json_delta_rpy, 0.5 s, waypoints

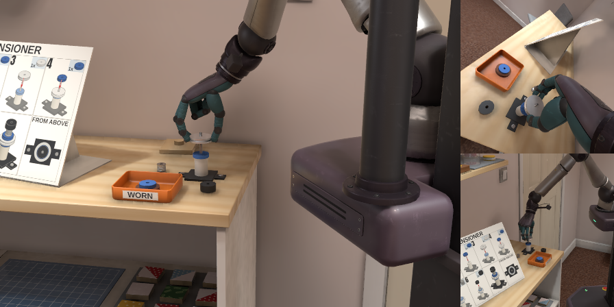R 569 152 892, 0 0 -100, 55 84 0, 41, tips 15 18 124, 24 74 125, 7 75 125, -10 43 56, -22 42 51. Base. Camera -649 593 1266, 88 -37 -30, -39 -92 0

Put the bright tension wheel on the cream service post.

{"arm": {"position": {"x": 0.0, "y": 0.3, "z": -28.0}, "rotation": {"roll": 0.0, "pitch": 0.1, "yaw": 0.0}, "grip": 0.27, "thumb": {"thumb_x": 0.7, "thumb_y": 11.8, "thumb_z": -1.9}, "index": {"index_x": -1.5, "index_y": -5.5, "index_z": -0.8}, "middle": {"middle_x": -0.2, "middle_y": -6.1, "middle_z": -2.0}, "ring": {"ring_x": -0.1, "ring_y": 0.3, "ring_z": -0.1}, "little": {"little_x": 0.5, "little_y": -0.4, "little_z": 0.8}}, "base": {"forward": -0.1, "left": 0.1, "turn_left": 0.0}}
